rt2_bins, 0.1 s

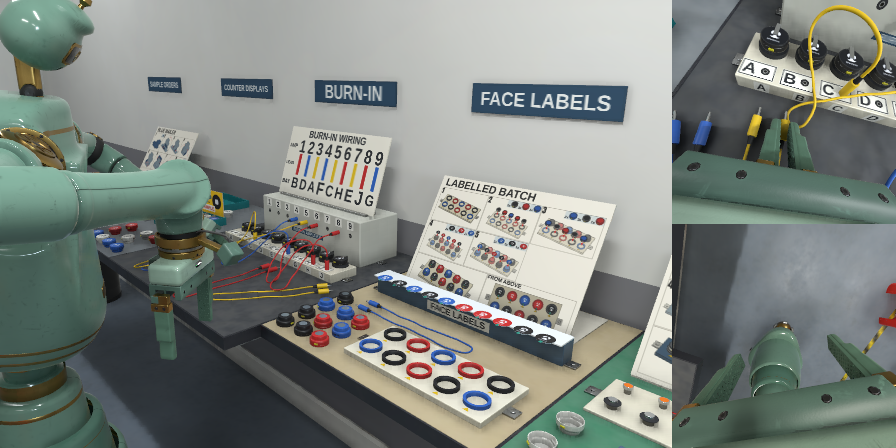R 284 -369 157, -1 0 -100, -54 -84 0, 110. L 471 473 16, 65 28 -70, 40 -92 0, 11. Base. Camera 228 -1131 528, 34 90 -28, 93 -36 -1

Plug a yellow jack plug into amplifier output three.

0 128 128 128 128 128 128 0 125 127 129 128 128 128 255 128 128 128
